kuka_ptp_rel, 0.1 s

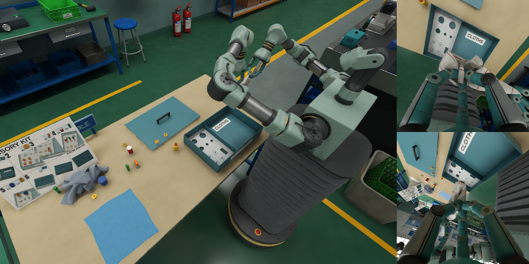R joints 82 34 -54 104 -109 108 34, 472 -57 409, -3 59 -81, -100 -5 0, 0, tips 0 -8 148, 4 4 146, -6 3 148. L joints 111 27 -87 95 -114 126 -10, 480 109 431, 0 0 -100, 81 -59 0, 4, tips 0 4 146, 8 -9 146, -11 -7 145. Torso joints 456. Base. Camera -1 855 1062, 43 -47 -77, -69 -72 5

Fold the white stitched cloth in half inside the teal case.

R: PTP_REL {A1 2.69, A2 -0.86, A3 -1.50, A4 -0.72, A5 -0.72, A6 1.92, A7 0.39}
R: GRIP(46.1)
L: PTP_REL {A1 -0.07, A2 0.39, A3 0.06, A4 0.32, A5 -0.10, A6 0.09, A7 0.93}
L: GRIP(33.6)
